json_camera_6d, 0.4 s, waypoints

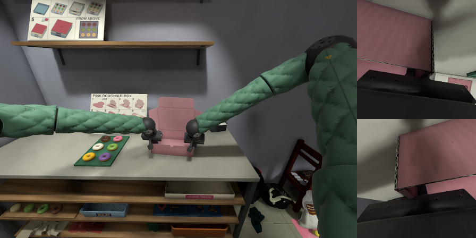R 94 162 821, 7 56 82, -99 -6 12, 7. L -146 148 845, 7 55 83, -99 -5 12, 6. Base. Camera 509, 0 -91 -42
{"right": {"position": [0.094, 0.162, 0.821], "rotation": [-0.115, 0.825, -0.554, -0.991, -0.057, 0.122], "gripper": 0.007}, "left": {"position": [-0.146, 0.148, 0.845], "rotation": [-0.112, 0.833, -0.542, -0.991, -0.055, 0.121], "gripper": 0.006}, "base": [0.000, 0.000, 0.000]}

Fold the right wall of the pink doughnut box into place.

{"right": {"position": [0.096, 0.155, 0.820], "rotation": [-0.099, 0.860, -0.500, -0.992, -0.048, 0.113], "gripper": 0.044}, "left": {"position": [-0.146, 0.140, 0.850], "rotation": [-0.097, 0.858, -0.504, -0.993, -0.046, 0.112], "gripper": 0.050}, "base": [0.000, 0.000, -0.001]}
